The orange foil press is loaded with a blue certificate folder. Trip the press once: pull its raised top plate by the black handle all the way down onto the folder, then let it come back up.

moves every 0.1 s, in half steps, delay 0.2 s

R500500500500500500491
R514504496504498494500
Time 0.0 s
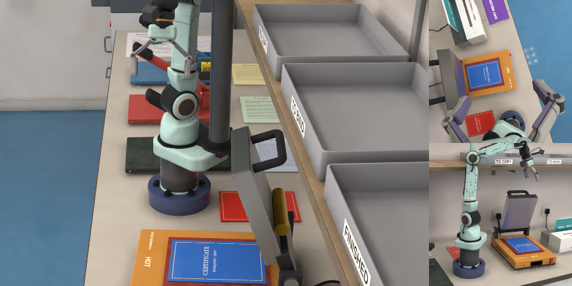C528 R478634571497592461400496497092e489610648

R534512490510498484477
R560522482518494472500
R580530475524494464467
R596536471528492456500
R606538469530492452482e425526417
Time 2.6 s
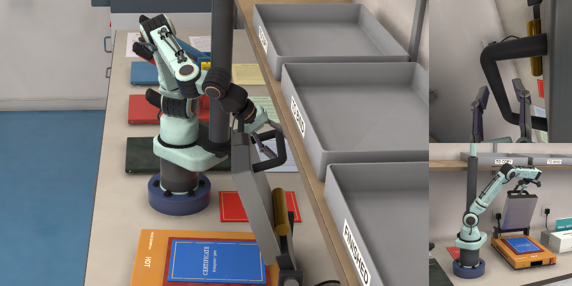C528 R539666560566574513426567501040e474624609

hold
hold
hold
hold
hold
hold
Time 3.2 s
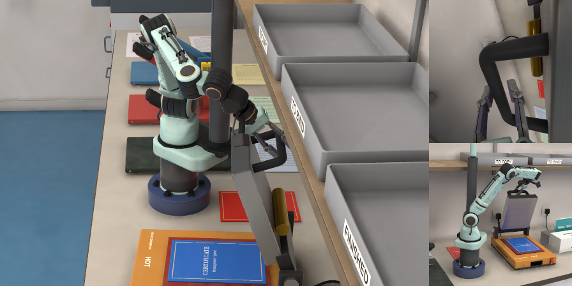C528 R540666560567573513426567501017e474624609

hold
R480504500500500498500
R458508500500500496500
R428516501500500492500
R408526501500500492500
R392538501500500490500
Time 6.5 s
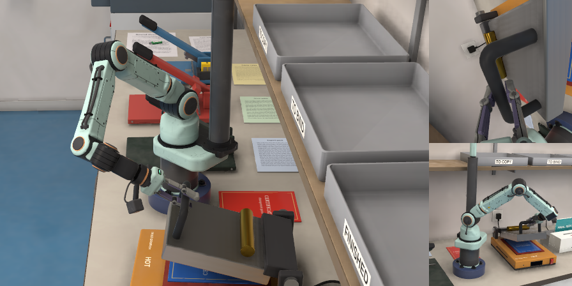C528 R494696561582556512443582502016e449636607

R594414497498498514500
R602424497498500514500
R606434497498500514500
R602448497500498512500
R594460499500498512500
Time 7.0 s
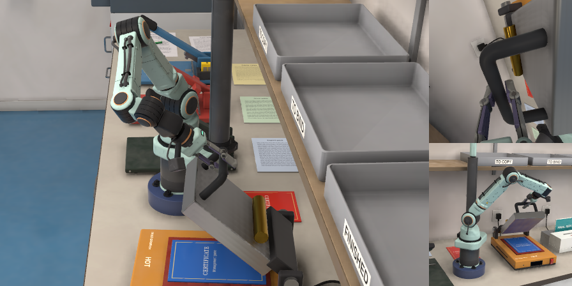C528 R514676560574566512433575502017e461625612

R578472499500498508500
R564482500498500506500
R546488500500500504500
R532492500500498504500
R520496500500498502500
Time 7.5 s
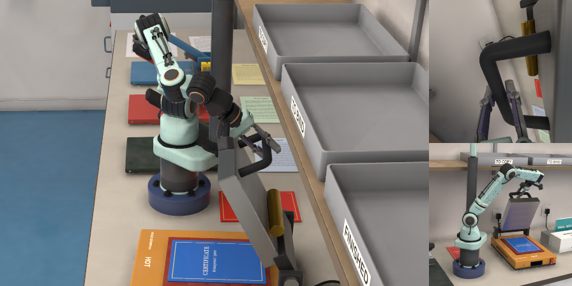C528 R534667560568572513427568502017e471623610

R512496500500498502523
R506498500
hold
hold
hold
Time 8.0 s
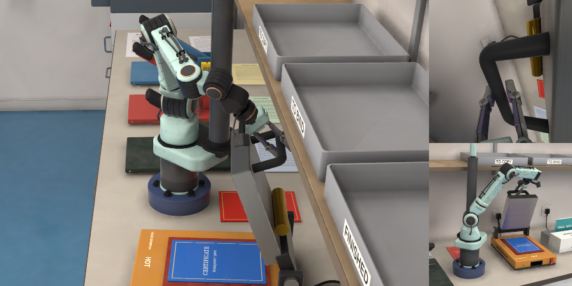C528 R539666560566574513425566501022e474624609

hold
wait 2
R490486498
R476472494
R458452490
R444442488500500500508
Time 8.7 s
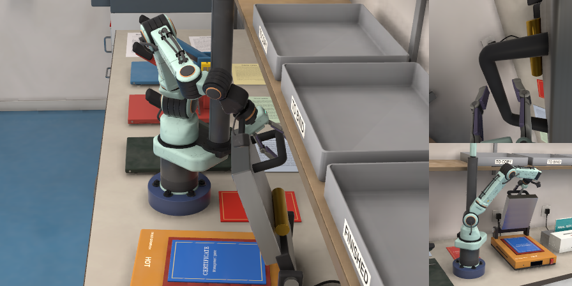C528 R539666560566574513426567501040e474624608

R426436489
R412442489500502500533
R400454493
R396468495500500500536
R408482497
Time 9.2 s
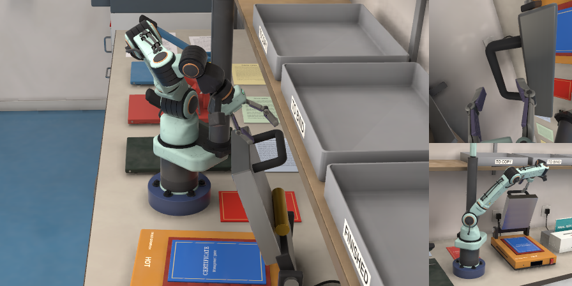C528 R526653558566574513425567501056e465628606

R428494499
R460500500
hold
R496500500
hold
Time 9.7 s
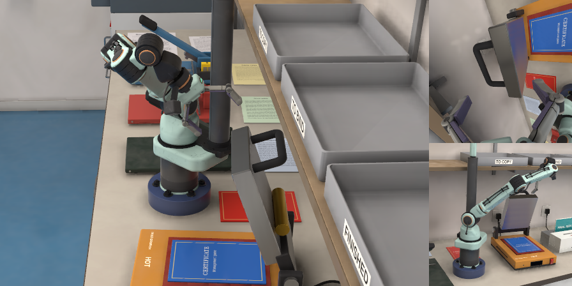C528 R507649557566574513426567501092e453634605

hold
hold
hold
hold
hold
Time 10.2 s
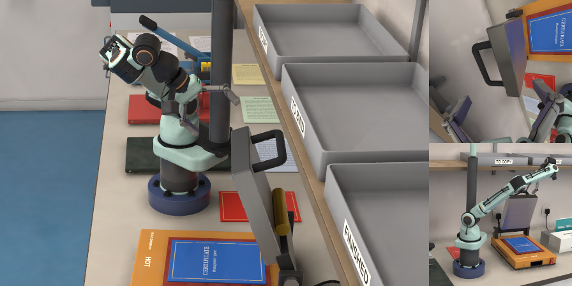C528 R507649557566574513425567501092e453635605

hold
hold
hold
hold
hold
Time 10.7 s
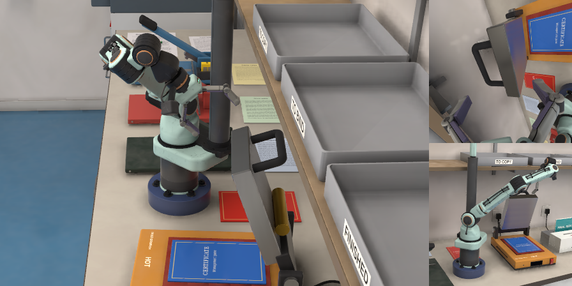C528 R507649557566574513425567501092e453635605

done
